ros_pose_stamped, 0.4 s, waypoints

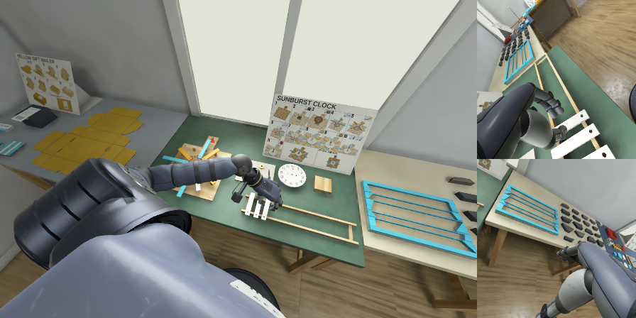R 351 -481 242, 0 0 -100, 100 0 0, 96, tips 15 -12 123, 21 106 124, 4 106 125, -13 107 122, -28 104 102. L 403 142 54, 2 -6 -100, -34 94 -6, 19, tips 15 -30 124, 24 -64 126, 7 -64 125, -10 -40 66, -21 -39 59. Base. Head 39 52. Camera 109 47 704, 48 39 -78, 63 -78 0
right_pose: {position: {x: 0.3512, y: -0.4810, z: 0.2416}, orientation: {x: -0.707, y: -0.707, z: 0.000, w: 0.000}}
right_gripper: {position: 0.0960}
right_thumb: {thumb_x: 0.0150, thumb_y: -0.0121, thumb_z: 0.1230}
right_index: {index_x: 0.0211, index_y: 0.1057, index_z: 0.1242}
right_middle: {middle_x: 0.0040, middle_y: 0.1064, middle_z: 0.1253}
right_ring: {ring_x: -0.0125, ring_y: 0.1068, ring_z: 0.1216}
right_little: {little_x: -0.0282, little_y: 0.1044, little_z: 0.1022}
left_pose: {position: {x: 0.4032, y: 0.1417, z: 0.0537}, orientation: {x: -0.172, y: 0.985, z: -0.029, w: 0.003}}
left_gripper: {position: 0.0193}
left_thumb: {thumb_x: 0.0154, thumb_y: -0.0298, thumb_z: 0.1239}
left_index: {index_x: 0.0239, index_y: -0.0639, index_z: 0.1256}
left_middle: {middle_x: 0.0065, middle_y: -0.0642, middle_z: 0.1252}
left_ring: {ring_x: -0.0102, ring_y: -0.0403, ring_z: 0.0658}
left_little: {little_x: -0.0211, little_y: -0.0391, little_z: 0.0592}
base: {forward: 0.0000, left: 0.0000, turn_left: 0.000}
head: {pan: 0.682, tilt: 0.899}

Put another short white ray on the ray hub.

right_pose: {position: {x: 0.3513, y: -0.4802, z: 0.2418}, orientation: {x: -0.706, y: -0.708, z: -0.001, w: -0.003}}
right_thumb: {thumb_x: 0.0149, thumb_y: -0.0120, thumb_z: 0.1231}
right_index: {index_x: 0.0211, index_y: 0.1056, index_z: 0.1242}
right_middle: {middle_x: 0.0039, middle_y: 0.1063, middle_z: 0.1253}
right_ring: {ring_x: -0.0126, ring_y: 0.1067, ring_z: 0.1216}
right_little: {little_x: -0.0282, little_y: 0.1043, little_z: 0.1022}
left_pose: {position: {x: 0.4044, y: 0.1399, z: 0.0282}, orientation: {x: -0.173, y: 0.985, z: -0.029, w: 0.003}}
left_gripper: {position: 0.0191}
left_thumb: {thumb_x: 0.0151, thumb_y: -0.0302, thumb_z: 0.1242}
left_index: {index_x: 0.0241, index_y: -0.0646, index_z: 0.1258}
left_middle: {middle_x: 0.0065, middle_y: -0.0651, middle_z: 0.1254}
left_ring: {ring_x: -0.0103, ring_y: -0.0400, ring_z: 0.0654}
left_little: {little_x: -0.0207, little_y: -0.0386, little_z: 0.0592}
base: {forward: 0.0000, left: 0.0001, turn_left: 0.000}
